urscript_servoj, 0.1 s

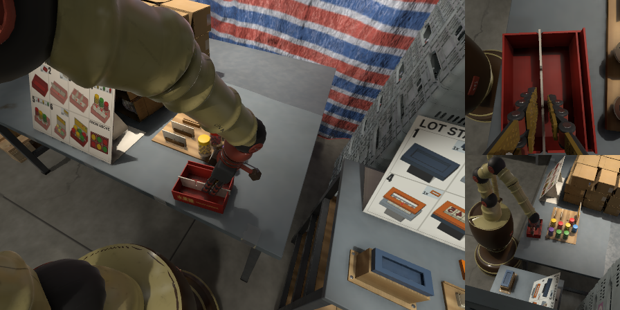R joints 11 -8 46 104 23 50 -134, 423 11 48, -10 33 -94, 96 28 0, 16. Torso joints 54. Base. Camera 136 -225 632, 57 33 -76, 54 -84 4
servoj([0.1907, -0.1472, 0.7998, 1.8198, 0.4092, 0.8771, -2.3426])
rq_move(224)
set_torso([0.054])
set_base([0.000, 0.000, 0.0000])

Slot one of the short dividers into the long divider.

servoj([0.1896, -0.1569, 0.7900, 1.8231, 0.4045, 0.8916, -2.3336])
set_base([0.000, 0.000, -0.0001])
